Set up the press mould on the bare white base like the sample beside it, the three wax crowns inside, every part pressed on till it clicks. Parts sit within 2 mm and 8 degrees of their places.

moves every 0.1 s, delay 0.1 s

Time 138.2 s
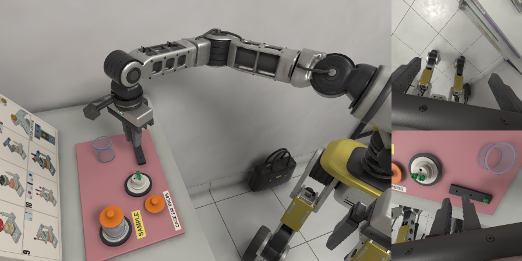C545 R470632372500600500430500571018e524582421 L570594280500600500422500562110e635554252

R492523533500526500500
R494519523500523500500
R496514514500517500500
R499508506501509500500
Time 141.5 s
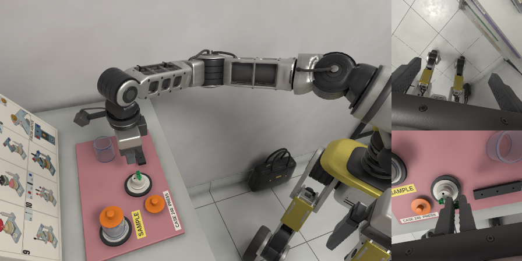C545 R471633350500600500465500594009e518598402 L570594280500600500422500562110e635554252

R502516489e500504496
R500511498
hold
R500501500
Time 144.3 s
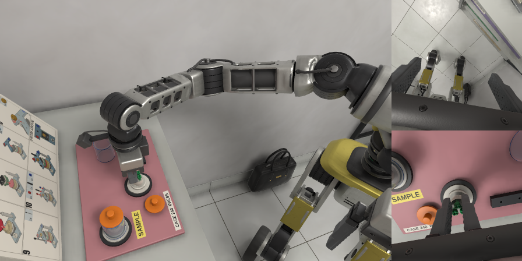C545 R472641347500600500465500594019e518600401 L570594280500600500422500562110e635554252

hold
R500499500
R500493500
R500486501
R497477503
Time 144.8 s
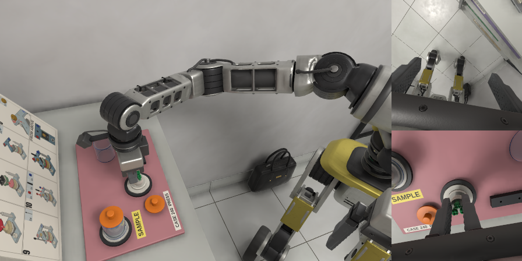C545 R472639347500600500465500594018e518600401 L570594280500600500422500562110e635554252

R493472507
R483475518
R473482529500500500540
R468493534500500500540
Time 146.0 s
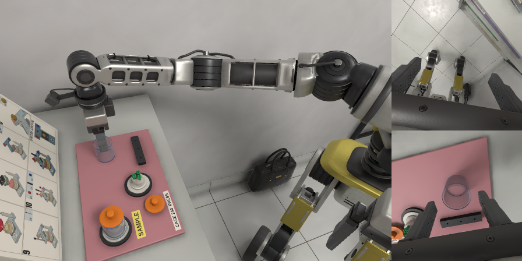C545 R449635372500600500465501594068e515593397 L570594280500600500422500562110e635554252

hold
R499505500
R499510499
R499512499
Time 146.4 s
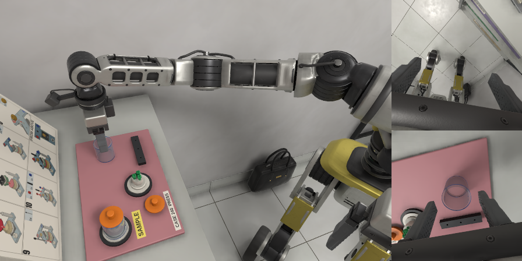C545 R448636372500600500465500594068e515594396 L570594280500600500422500562110e635554252

R500509499
R500506500
R500503500
hold
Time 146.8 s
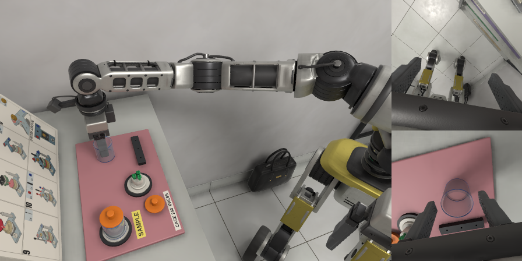C545 R448640372500600500465500594068e515595396 L570594280500600500422500562110e635554252

hold
R500500500500500500474
hold
hold
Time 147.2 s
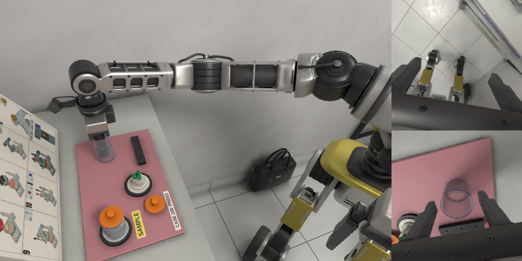C545 R448640372500600500465500594048e515595396 L570594280500600500422500562110e635554252

hold
R500499500
R500495500500500500494
R501490499
R508486493
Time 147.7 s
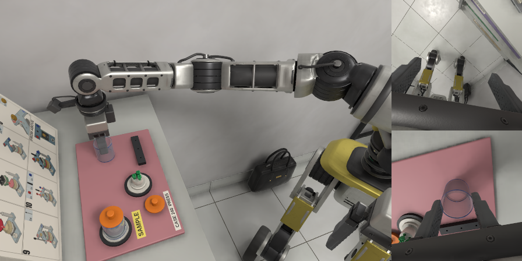C545 R448639372500600500465500594048e515595396 L570594280500600500422500562110e635554252

R517483485
R525480479
R529479475
R532481472e501497507
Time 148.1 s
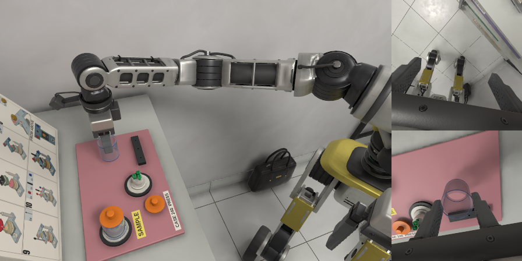C545 R455632366499600500465500594048e516595400 L570594280500600500422500562110e635554252

R533483471e500495505
R531487472e500493504
R528491475e499493501
R521499482e500497501
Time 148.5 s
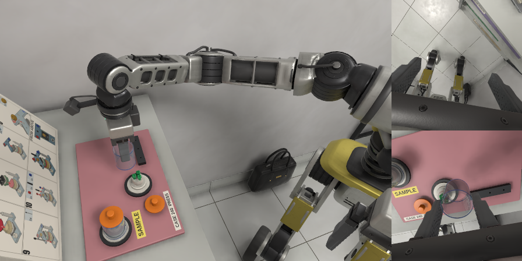C545 R470624353499600500465500594048e517592403 L570594280500600500422500562110e635554252

R512506489e500501500
R505506495e500501500
hold
hold
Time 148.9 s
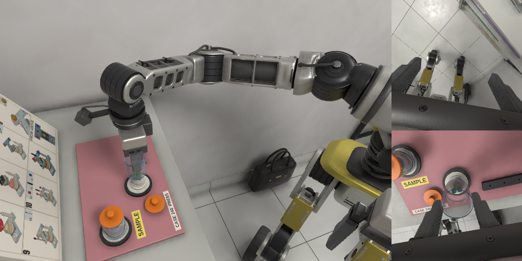C545 R475626348500600500465500594048e517592403 L570594280500600500422500562110e635554252

hold
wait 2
R500507500
R500514500
R500519500
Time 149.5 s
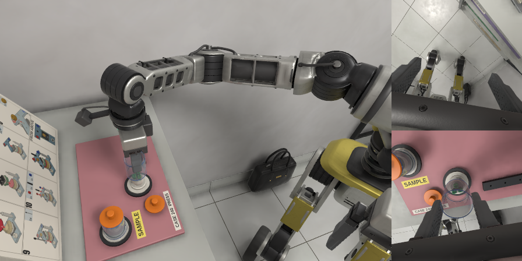C545 R475628348500600500465500594048e517593404 L570594280500600500422500562110e635554252

R500519500
R500516500
R500512500
R500509500
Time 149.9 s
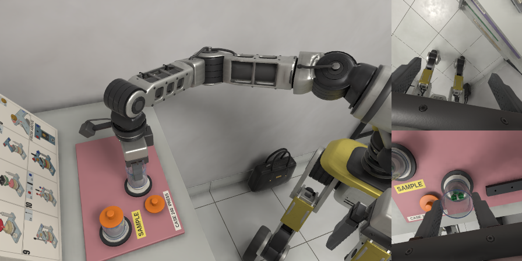C545 R475634348500600500465500594048e518594405 L570594280500600500422500562110e635554252

R500506500
R500503500
R500502500500500500510
R500501500500500500508
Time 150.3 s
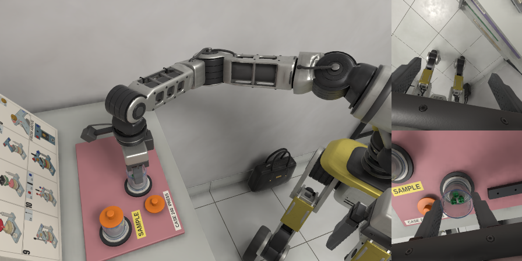C545 R475637348500600500465500594048e518595405 L570594280500600500422500562110e635554252

hold
hold
R500498500
R500492500
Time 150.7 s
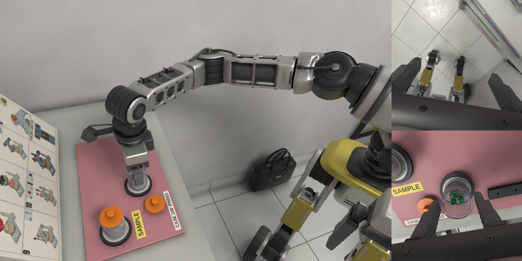C545 R475638348500600500465500594056e518595405 L570594280500600500422500562110e635554252

R500487500
R500489500
R500495500
hold
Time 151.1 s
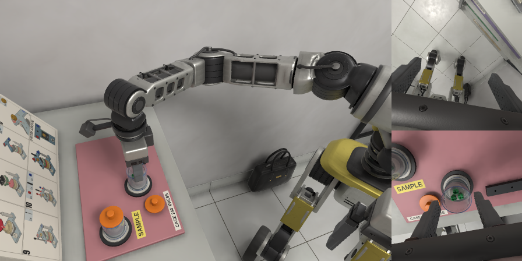C545 R475633348500600500465500594056e518594404 L570594280500600500422500562110e635554252

R500500500
R500500500500500500481
hold
hold
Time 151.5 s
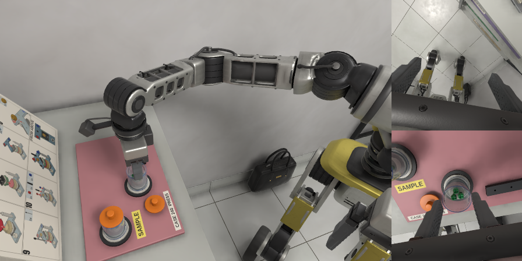C545 R475633348500600500465500594037e518594404 L570594280500600500422500562110e635554252

hold
R500502500
R500505500
R500508500
R500511500
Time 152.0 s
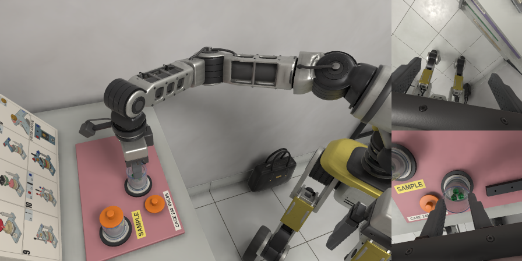C545 R475634348500600500465500594037e518594405 L570594280500600500422500562110e635554252

R500515500
R500520500
R500522500
hold
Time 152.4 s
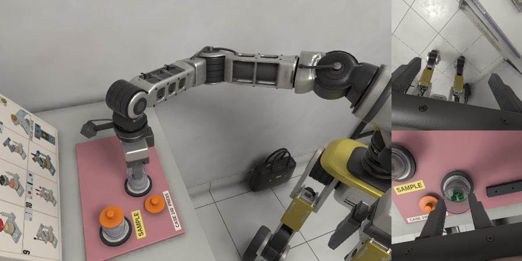C545 R475635348499600499465500594037e518594405 L571594280500600500422500562110e635554252

hold
R500512500
R500503500
R500496500
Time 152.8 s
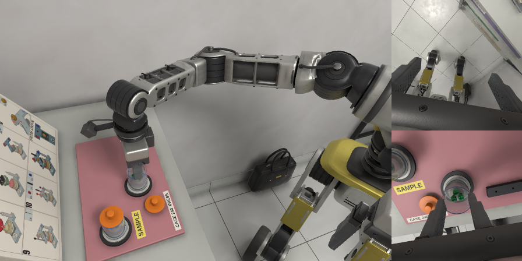C545 R475635348499600500465500594037e518594405 L570594280500600500422500562110e635554252

R501490498
R508486490
R516489481500500500496
R522498474
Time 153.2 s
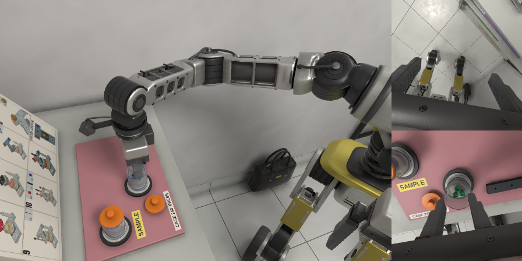C545 R477631346500600500465500594037e517595402 L570594280500600500422500562110e635554252

R524508471
R520521477
R512530486
R506527494
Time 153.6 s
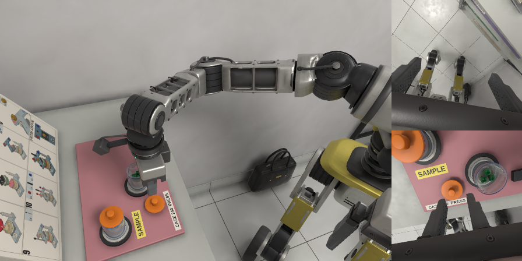C545 R485634336500600500465500594033e517598398 L570594280500600500422500562110e635554252

R502519498
R500510499
hold
hold
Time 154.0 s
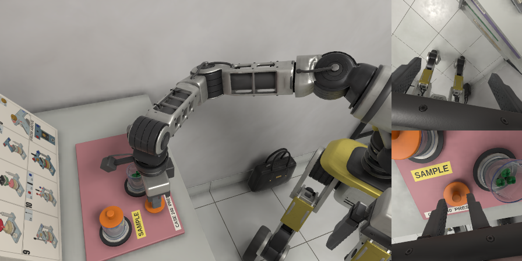C545 R487643334500600500465500594033e517601398 L570594280500600500422500562110e635554252

hold
R500505501
R500510501
R500512501
